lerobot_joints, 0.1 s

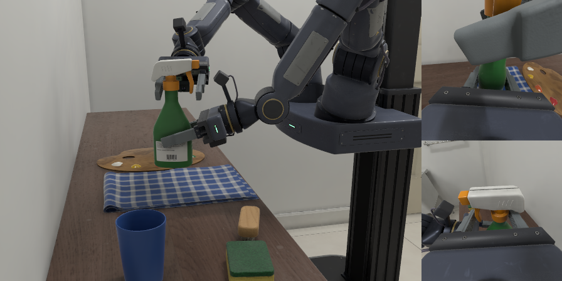R joints -33 70 11 62 67 18 76, 549 354 236, 25 89 -37, 96 -27 0, 71. L joints 47 39 17 112 124 40 -2, 569 338 139, 92 -24 -31, -26 -97 0, 50. Torso joints 530. Camera 673 1251 390, -20 -94 -27, -98 21 -1
{"right_j1.pos": -33.2, "right_j2.pos": 69.8, "right_j3.pos": 11.2, "right_j4.pos": 61.7, "right_j5.pos": 66.9, "right_j6.pos": 18.4, "right_j7.pos": 76.2, "right_grip.pos": 65, "left_j1.pos": 47.0, "left_j2.pos": 38.7, "left_j3.pos": 16.7, "left_j4.pos": 112.2, "left_j5.pos": 123.9, "left_j6.pos": 40.2, "left_j7.pos": -1.6, "left_grip.pos": 46, "t1.pos": 530.4}

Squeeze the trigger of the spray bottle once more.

{"right_j1.pos": -33.3, "right_j2.pos": 69.9, "right_j3.pos": 10.9, "right_j4.pos": 61.5, "right_j5.pos": 66.8, "right_j6.pos": 18.6, "right_j7.pos": 76.5, "right_grip.pos": 30, "left_j1.pos": 47.1, "left_j2.pos": 38.6, "left_j3.pos": 16.7, "left_j4.pos": 112.3, "left_j5.pos": 123.8, "left_j6.pos": 40.3, "left_j7.pos": -1.6, "left_grip.pos": 37, "t1.pos": 530.6}
